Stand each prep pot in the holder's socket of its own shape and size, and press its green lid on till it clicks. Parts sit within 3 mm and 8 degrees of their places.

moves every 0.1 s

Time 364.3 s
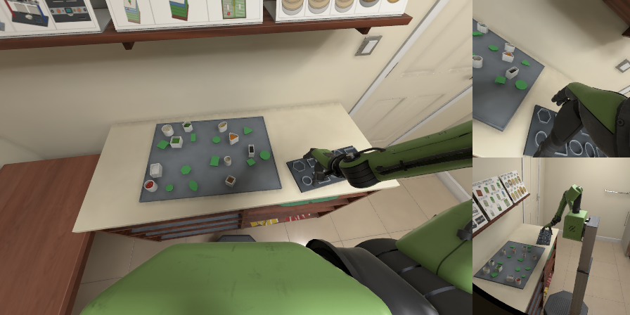C558 R573637319500600500500500600096t515488623i521606624m504606625r487607622e614529279 E499558

hold
E490494
E467481
E442466
E430459
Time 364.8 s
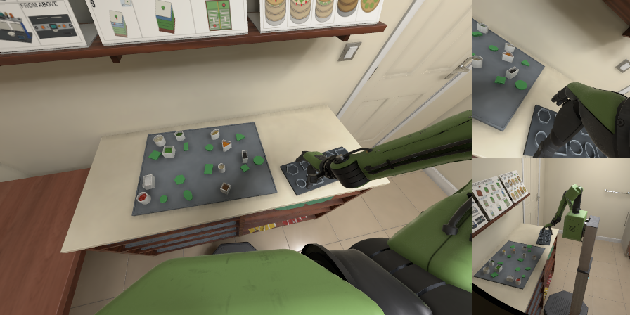C555 R564638325500600500490500599096t515488623i521606624m504606625r487607622e608530289 E494555

E441466
hold
hold
hold
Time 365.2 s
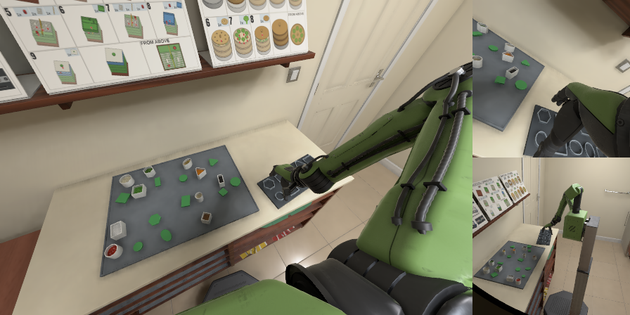C548 R544641334500600500470500595096t515488623i521606624m504606625r487607622e595533308 E482548

hold
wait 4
Ri501500500r500489501
Ri502500500m501500500r500458494
Ri502500500m502500500r502437467
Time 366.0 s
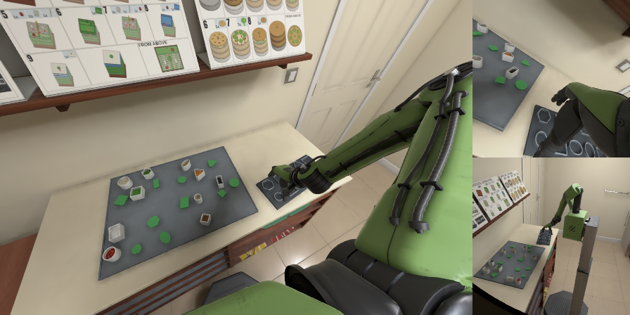C548 R543641334500600500470500595096t515488623i522605624m504606625r487590622e594533308 E482548

Rm502500500r503450448
Rr502478458
Rr501496480
Rr500499493
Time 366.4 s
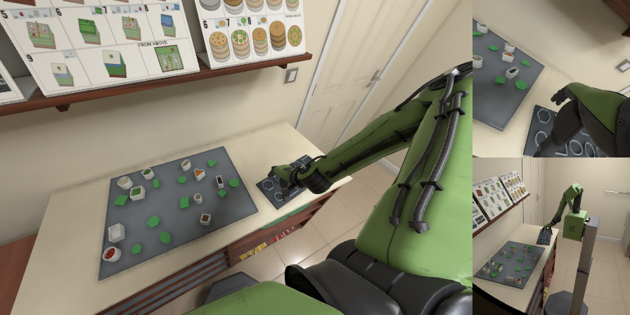C548 R543641334500600500470500595096t515488623i523606624m506606625r490540573e594533308 E482548

Rr500500495
Rr500501496
hold
R501500500500500501500
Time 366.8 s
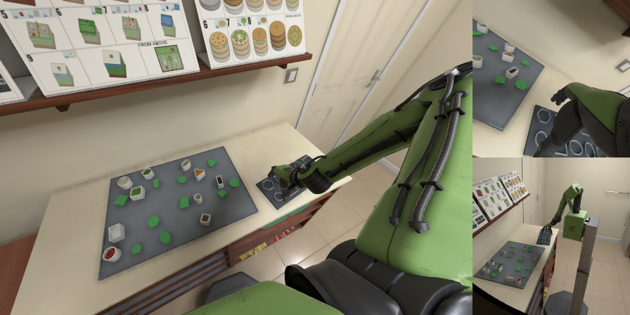C548 R543641334500600500470500595096t515488623i523606624m506606625r490540566e594533308 E482548

R502501501500501502500
R503501501500501502500
R503501500500501503500
R503502500500502504500
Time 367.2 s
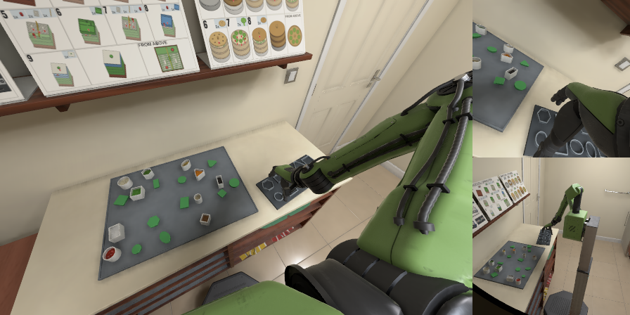C548 R544641334497600500471499596096t515488623i523606624m506606625r490540566e598535305 E482548

R504502501500502504500
R505503501500502505500
R505503501499502506500
R505503501500502507500
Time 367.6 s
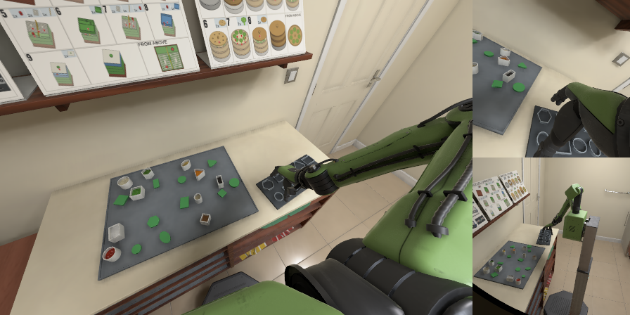C548 R546642335490599500474498597096t515488623i523606624m506606625r490540566e606540299 E482548

R505503501501502507500
R505504501501503508500
R505504503502503508500
R506503506503503508500
